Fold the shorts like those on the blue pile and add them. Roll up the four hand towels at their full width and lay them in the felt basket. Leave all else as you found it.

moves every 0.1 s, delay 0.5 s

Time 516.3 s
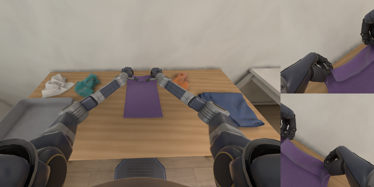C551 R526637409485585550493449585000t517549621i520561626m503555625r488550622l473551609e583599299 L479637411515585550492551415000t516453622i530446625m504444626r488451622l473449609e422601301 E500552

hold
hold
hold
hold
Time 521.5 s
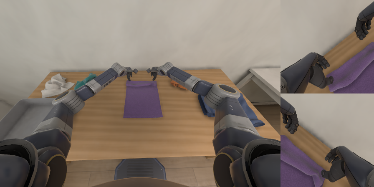C551 R527636403489599512486486598033t515523624i521571625m504571625r487571622l472573609e584579308 L478636402510599513488514402033t515477625i521430625m504429625r487428622l472427609e420588307 E500552

R498517503492501499500t500501500r500498500l500498500 L502517508493499501500t500498500r500501500l500502500
R498517501495500499500t501506499i500497500m500499500 L501518503495500501500t500494499i500502500m500501500
R499519499497500499500t500502500m500498500 L500519500497500501500t500498500m500503500r500502500
R500517498497500500500t500505499m500499500r500495500l500495500e485504503 L500517498497500500500t500496499m500501500
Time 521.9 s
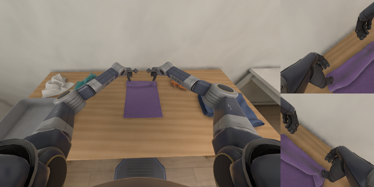C551 R527638404490599509486489598033t515523624i521571625m504571625r487572622l472574609e582579309 L478638404510599509488510401034t515477625i521429625m504429625r487428622l472426609e421588309 E500552

R500513498498500500500t500499500m500499500r500499500l501500500 L500513498498500500500t500501500m500502500
R500506499 Lt500501500
Rt500498501r500502500 L500502498t500502500
Rt500497501
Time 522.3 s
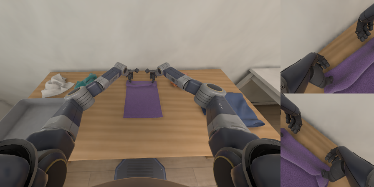C551 R526647405491600499487500599030t515525624i521570625m504571625r487570622l472572609e574581311 L479647406508600499489500401031t515475624i521430625m504429625r488429622l472428609e431587312 E500552

Lt500503501
Rt500500501i500498500m500498500r500498500l500498500 Lt500500501i500502500m500502500r500502500l500503500
Rt500505499i500497499m500499500r500494500l500494500 L499501499t501497500m500501500r500505500l500506500
R500502499t501514496i500492498m500497499 L499501500t500498500i500502500m500503500r500503500l500503500
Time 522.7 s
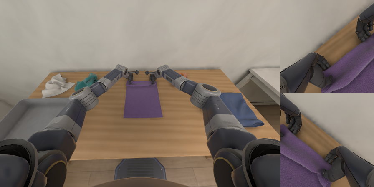C551 R526651405491600497487502599028t515526624i521569625m504569625r487569622l473571609e570583313 L479651407508600497489498401028t515474624i521431625m504431625r488430622l472428609e436588313 E500552

R500502500t502524492i500487496m500494498r500495500l500495500 Lt500495499i500502500m500501500r500505500l500505500
R500502501t503530488i499485495m500492497 L500501501500500500500t501486497i500506499m500504499
R500501501500500500500t503526489i499487496m500492498l500498500 Lt500496500i500504500m500504500r500502500l500502500
Ri499488496m500493498r500498500l500498500 L500501500500500500500t501491498i500504499m500503499r500503500l500503500
R500499500t502521490i500487496m500493498r500497500l500497500 Lt502481493i500511497m500507498r500503500l500503500
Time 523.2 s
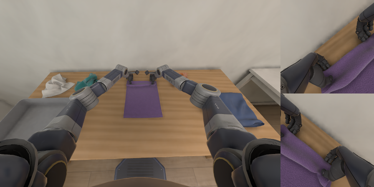C551 R526651405491600497487502599026t515526624i521567625m504568625r487567622l473570609e570583313 L479651407508600497489498401027t515474624i521432625m504432625r488432622l472430609e436588313 E500552

R500499500499500499500t503521489i500485495m500493498r500496500l500496500 L500500499t504467484i499518493m500510496r500504500l500504500
R500500500t503522488i499484494m500493498r500496500l500496500 L499500500500500500500t503472486
R500500500t502521489 L499499500t503478489i499515495m500507498r500503500l500503500
Rt502520490i499484495r500498500l500498500
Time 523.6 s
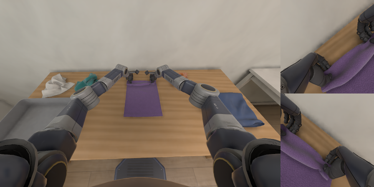C551 R526652406491600496487502599003t517543620i520559623m504563623r487563622l473565609e569583313 L479651407508600496489497401015t516466623i521437625m504435625r488437622l472435609e437587313 E500552

Rt503519491i500485495m501495499r500498500l500498500 Lm500506498r500503500l500503500
Rt503521489i500483494m501494498 Lt503477489i499517494m500507498r500503500l501503500
R501500498t503524488i499481493m501493498r500498500l500498500 Lt503476487i499518493m501508497r500503500
Rt503525487r500498500 Lt503475487i499519493r500503500l500502500
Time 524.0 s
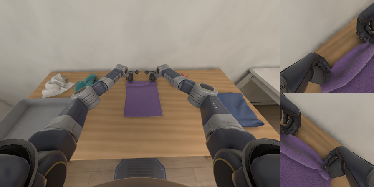C551 R526652406492600495486504599000t517544620i521559624m504559623r487559622l473561609e567582313 L479652408508600496489497401000t516456620i520441624m504442623r488440622l472439609e438587313 E500552

Ri500481492m500492497 Lt504474486i500520492m501509497l500502500
R501500498500500500500t504526486i501480492m500492497r500498500l500498500 Lr500502500
Rm500491497 Li500521492r500502500l500502500
Ri500479491r500498500 Lt503473485m500509496
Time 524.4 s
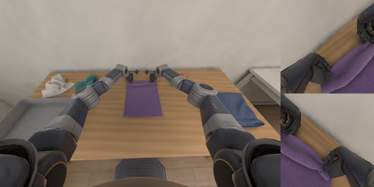C551 R526652406492600495486503599000t516544621i520559625m504558624r487557622l473558609e567582313 L479652408508600496489497401000t516456621i521441625m504443623r488444622l472442609e438587313 E500552

Rt504527485l500499500
Ri499479491m501491496r500498500l500499500 Li499521491m500509496r500501500l500501500
R501500498 L500499498
R501497498502500500500 L500495498501500500500t503472485m500510496r500501500l500501500
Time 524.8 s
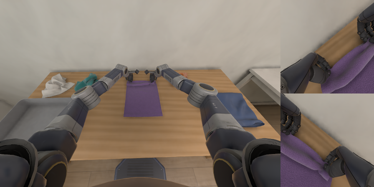C551 R526651406492600496486503599000t516544621i520559625m504558624r487555622l472557609e567582313 L479652408508600496489497401000t516455621i521441625m505444624r488446622l472444609e438587313 E500552

R501493498504500500500 L500490498504500500500i492518492r500501500l500501500
R500491497505501501500t503527485 L500488497505500500500r500501500l500501500e486499499
R500490497505501501500i497479491 L500488497505499499500m501509496r500502500l500502500
R501491497506501501500 L499488497506499499500t504473485i498522491
R501491496507500501500t503527485l500499500 L499489496507500499500i500523490
